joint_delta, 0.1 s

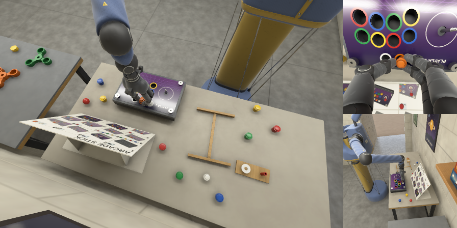R joints 97 60 -119 103 -67 -2 37, 690 -476 87, 0 0 -100, -9 100 0, 16, tips 0 -20 175, 15 19 178, -15 18 178. Torso joints 813. Base. Camera 971 -183 765, -36 -17 -92, -40 92 -1

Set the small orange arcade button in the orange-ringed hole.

R500500500500500500500486t500503500i500496499m500498499 B500500500
